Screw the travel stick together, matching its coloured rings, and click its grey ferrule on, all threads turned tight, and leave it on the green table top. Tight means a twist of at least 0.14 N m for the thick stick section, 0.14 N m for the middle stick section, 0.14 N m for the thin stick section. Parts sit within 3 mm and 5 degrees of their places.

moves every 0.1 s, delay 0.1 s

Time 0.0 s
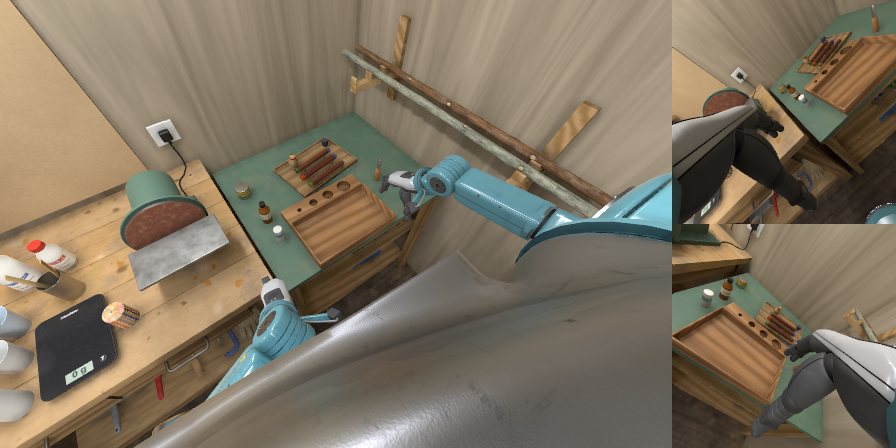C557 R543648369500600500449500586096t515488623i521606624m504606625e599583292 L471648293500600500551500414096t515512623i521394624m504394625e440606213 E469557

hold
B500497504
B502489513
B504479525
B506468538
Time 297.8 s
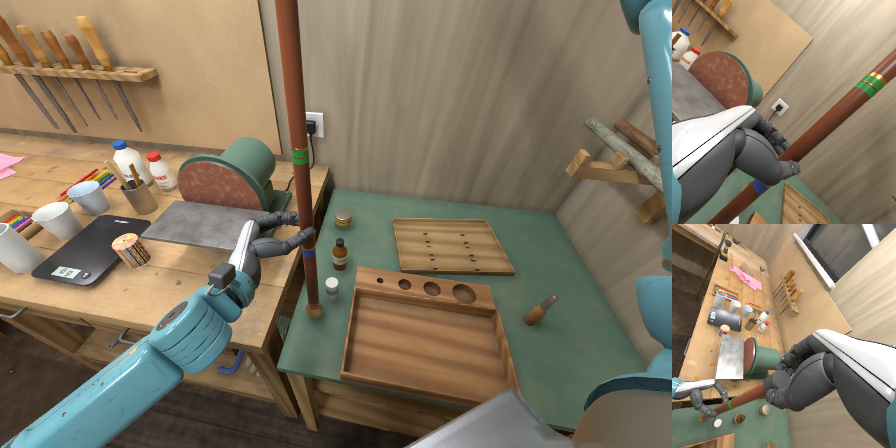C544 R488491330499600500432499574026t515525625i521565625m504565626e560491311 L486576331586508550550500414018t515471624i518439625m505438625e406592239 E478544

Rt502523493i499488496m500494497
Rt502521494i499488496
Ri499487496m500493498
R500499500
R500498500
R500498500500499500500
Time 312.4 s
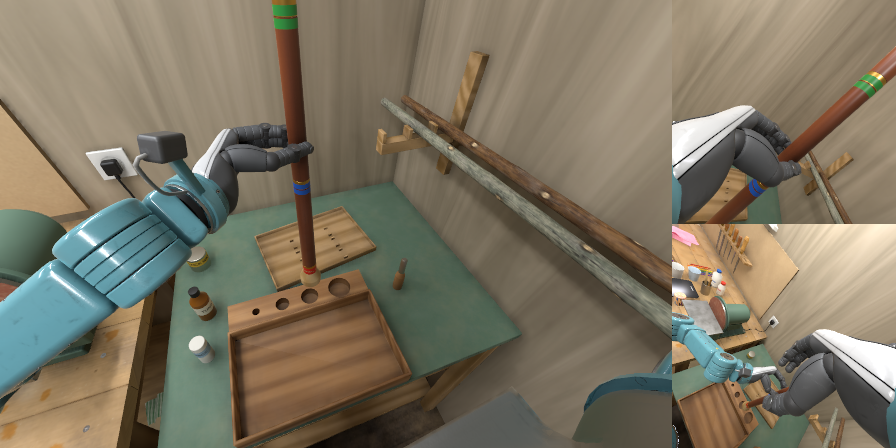C544 R484484288499600501432499573049t515515624i521579625m504579626e558475295 L487538331586508550550500414016t516473624i522443625m505442625e403572257 E478544

B501499497
B501499496
B501499495
B500499495
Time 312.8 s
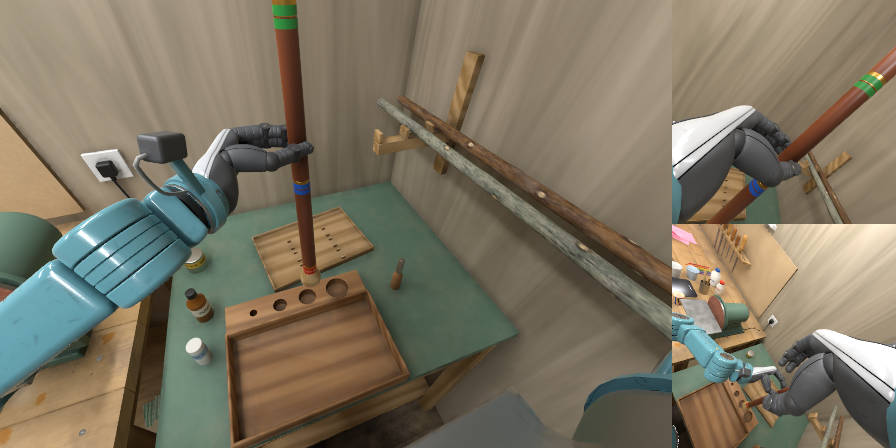C544 R484484288499600501432499573049t515515624i521579625m504579626e558475295 L487538331586508550550500414016t516473624i522443625m505442625e403572258 E478544

B500499495
B501499495
B501498494
B501498493
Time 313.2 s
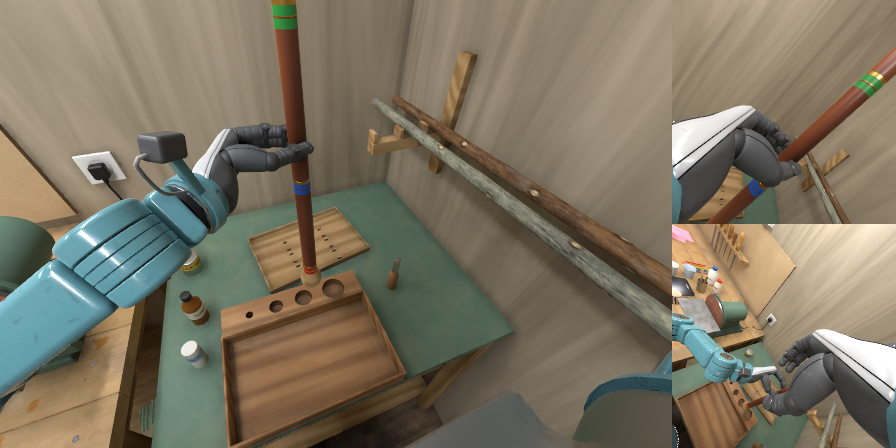C544 R484484288499600501432498573049t515515624i521579625m504579626e558475296 L487538331586508550550500414016t516473624i522443625m505442625e403572258 E478544

B501498493
B501498493
B500498493
B500499492
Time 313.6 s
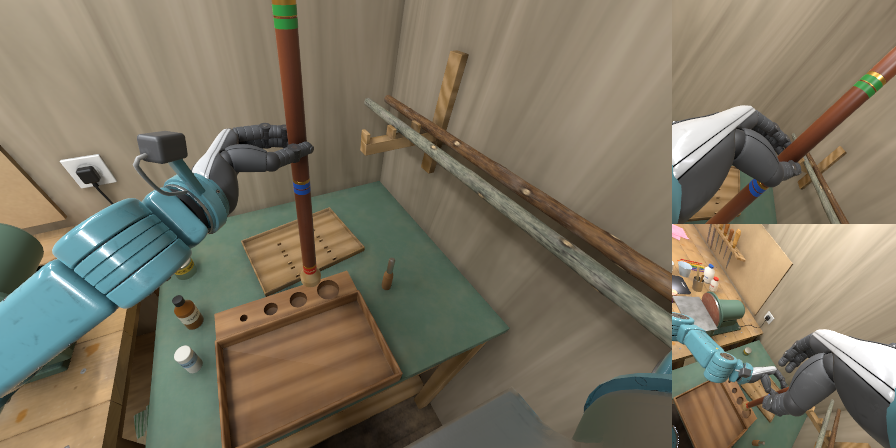C544 R484484288499600501432498573049t515515624i521579625m504579626e558475296 L487538331586508550550500414016t516473624i522443625m505442625e403572258 E478544

B501498492
B501498492
B501498492
B501498491
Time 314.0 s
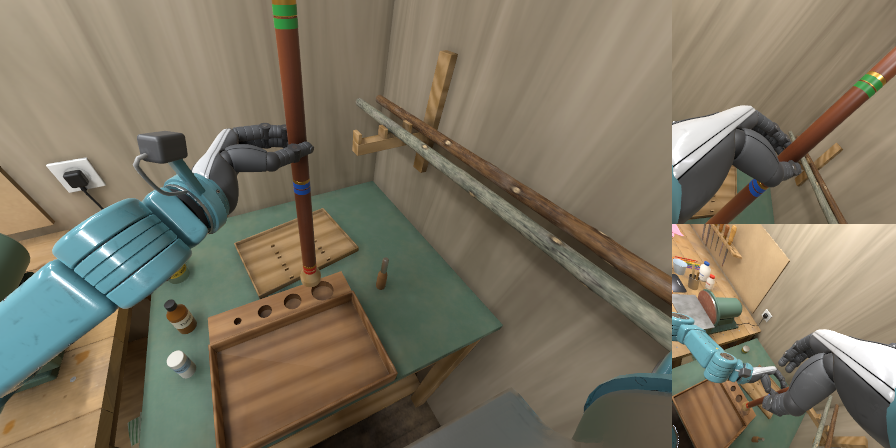C544 R484484288499600501432499573049t515515624i521579625m504579626e558475295 L487538331586508550550500414016t516473624i522443625m505442625e403572258 E478544

B501498491
B501498491
B501498492
B501498492
